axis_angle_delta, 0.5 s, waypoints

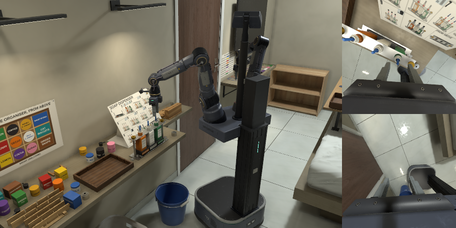R 402 -440 196, 0 0 -100, -100 -4 0, 55. L 177 550 220, -1 0 -100, 68 -73 -1, 48. Base. Camera -1305 1409 982, 76 -50 -41, -56 -83 -2

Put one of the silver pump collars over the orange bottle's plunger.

right position: 0.0 0.0 0.0
left position: 8.5 -8.2 1.7; rotation: -0.02 0.02 -1.00 9.1; gripper: 5.4
base: 0.0 0.0 0.0
